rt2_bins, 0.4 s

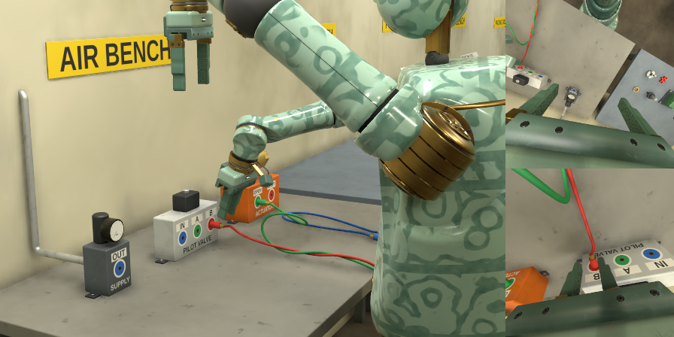R 554 -405 947, 34 -11 -93, 26 97 -2, 29. L 482 -4 1304, 0 0 -100, 0 100 0, 110. Base. Camera 7 1237 1434, 27 -94 -22, -96 -28 -1

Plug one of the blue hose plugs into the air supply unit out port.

0 102 125 146 128 127 76 187 128 128 128 128 128 128 0 128 128 128
